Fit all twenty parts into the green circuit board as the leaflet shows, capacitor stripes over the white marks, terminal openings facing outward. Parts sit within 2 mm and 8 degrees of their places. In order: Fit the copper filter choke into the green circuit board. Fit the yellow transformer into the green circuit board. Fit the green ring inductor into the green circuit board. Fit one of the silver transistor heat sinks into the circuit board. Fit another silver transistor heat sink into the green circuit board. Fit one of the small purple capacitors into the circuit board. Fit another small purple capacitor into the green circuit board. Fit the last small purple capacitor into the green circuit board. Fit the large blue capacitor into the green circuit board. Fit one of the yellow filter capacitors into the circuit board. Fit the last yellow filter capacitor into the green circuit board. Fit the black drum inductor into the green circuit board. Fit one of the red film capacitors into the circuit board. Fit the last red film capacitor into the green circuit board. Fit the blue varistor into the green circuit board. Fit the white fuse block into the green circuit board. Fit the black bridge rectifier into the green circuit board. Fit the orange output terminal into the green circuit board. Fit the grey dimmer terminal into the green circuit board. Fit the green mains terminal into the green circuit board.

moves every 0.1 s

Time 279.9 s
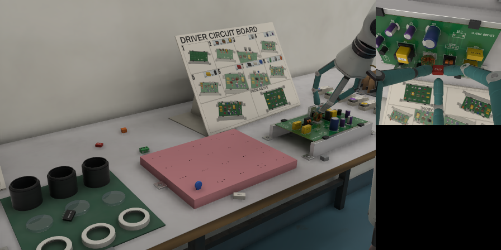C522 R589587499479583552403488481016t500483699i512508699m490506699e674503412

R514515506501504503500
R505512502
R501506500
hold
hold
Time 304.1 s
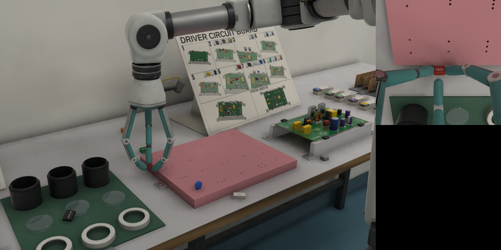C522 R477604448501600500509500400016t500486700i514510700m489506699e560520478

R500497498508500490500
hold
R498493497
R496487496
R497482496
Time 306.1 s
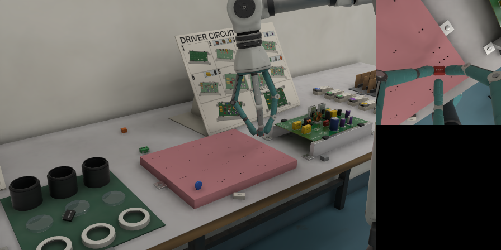C522 R546593472516598485585479452016t500486700i514510700m489506699e621506474

R571494526489472502500
R571494526489473503500
R569495526489473503500e539489474
R565495525490475504500e531494477
R555499521491478503500e523494482
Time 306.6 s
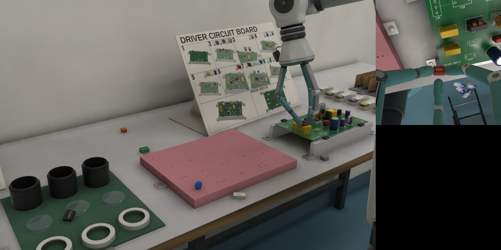C522 R576591483519595476597479493016t500486700i514510700m489506699e640500462

R544503516493483502500e515497488
R528510509496489501500e506499495
R515514505498494501500
R506512501
hold
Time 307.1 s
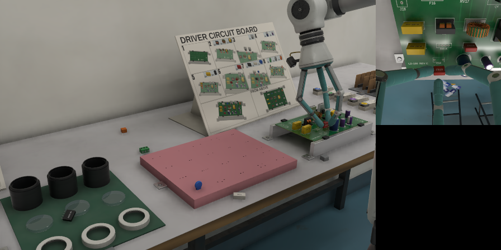C522 R589595488521594473598481511016t500486700i514510700m489506699e644499459

hold
hold
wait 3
R499499499
hold
hold
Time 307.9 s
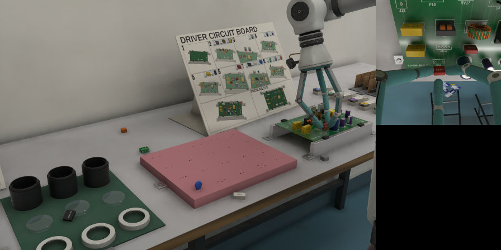C522 R588596488521594473598481511016t500486700i514510700m489506699e644499459

hold
hold
R500501500498498500500t500504499i495493498m503498499
R500504501496497500500t500505499i494492497
R500504501m503498499
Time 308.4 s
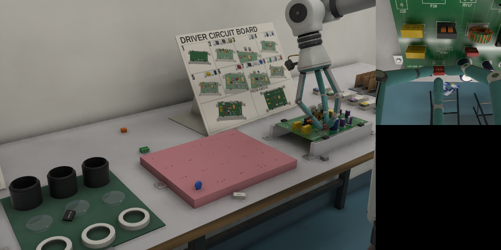C522 R588597488522593471597482514014t500486700i513509700m492505698e642500460

Rt500505498
Rt500505498i496493498
Ri497494498m499500500
Ri496494498m499500500
Ri495493498m501500500
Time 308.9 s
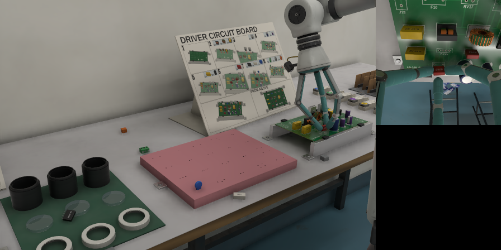C522 R588597488522593470597482514014t500486699i514509699m492504698e642500461

R501500499499500501500
R501502499
R502504499498500501500
hold
hold
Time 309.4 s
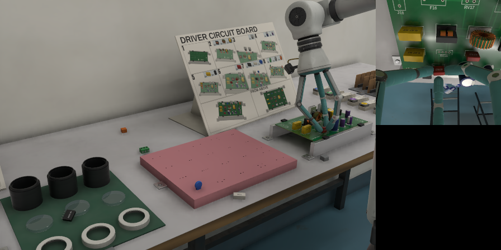C522 R589599488521592468597483515013t500486699i513509700m493504698e641500461

hold
hold
hold
hold
hold
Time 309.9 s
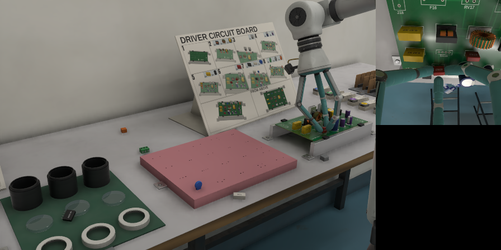C522 R589599488521592468597483515013t500486699i513509700m493504698e641500461

R501498498
hold
hold
hold
R499500499
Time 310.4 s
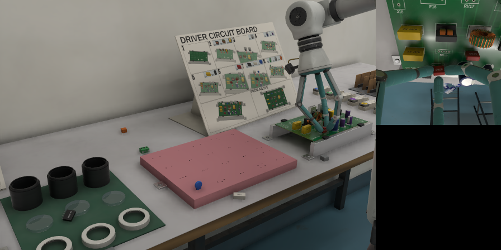C522 R589599488521592468597483515013t500486699i513509700m493504698e642500461

R499501499t500504499i496494498
Rt500501500i499498500
R500499498t500499500i501500500
R501499497t500499500i502501500m499501500
Rt500498500i502501500m498501500
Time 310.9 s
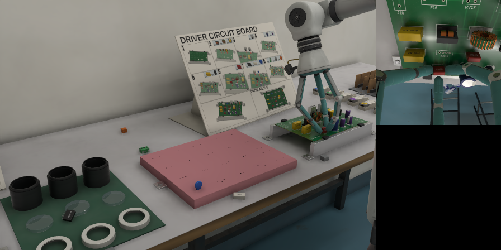C522 R589599488521592468597483515015t500484700i515510700m493505698e641500461

Rt500498500i502501500m497502500
Rt500496500i503502500m496502500
Ri502500500m493504501
Rm493503502
Rm495503502
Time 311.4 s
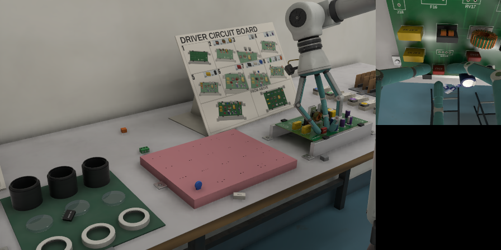C522 R589599488521592468597483515026t500480700i518511700m485509699e641500461

Rm497501501
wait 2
R500491499
R500483499
R498477497501499501500
R494478493501497501500t500499500i501500500m499501500
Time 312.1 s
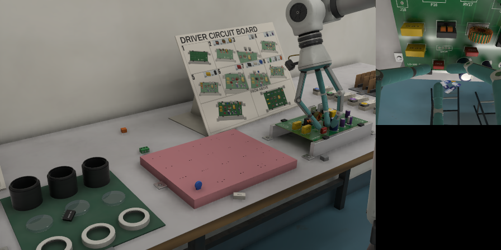C522 R589595488521593468597483515027t500480700i518511700m483510700e642500460

R485484487501494503500
R475492480501492504500m499501500
R463498471501488506500
R454501464502485508500
R447502459503482509500
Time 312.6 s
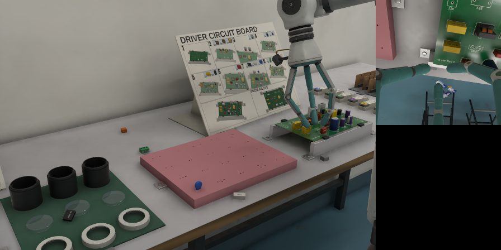C522 R577592480518595473595489528030t500479700i519511700m482511700e641500461

R445503457503481509500e483509514
R444502457503481509500
R443502457503481509500
R443502457503482509500
R443502456504481508500
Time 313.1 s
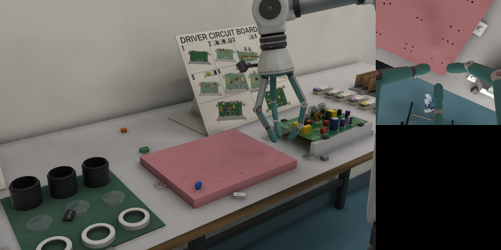C522 R554594464513597482586498552030t500479700i519511700m482511700e629504469

R443502457504481508500
R442502456504481507500
R442502456505481507500e441512521
R442501456505481507500
R442501456505481506500
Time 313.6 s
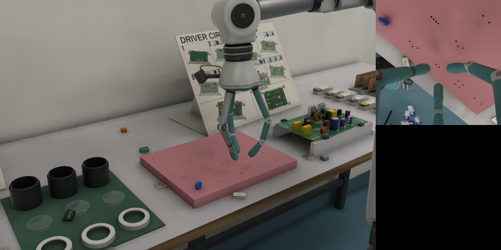C522 R526595444506600492565502576030t500479700i519511700m482511700e604510479

R444501457505481506500
R451501462505484505500
R461501470504487504500
R474505480503491503500
R485508488
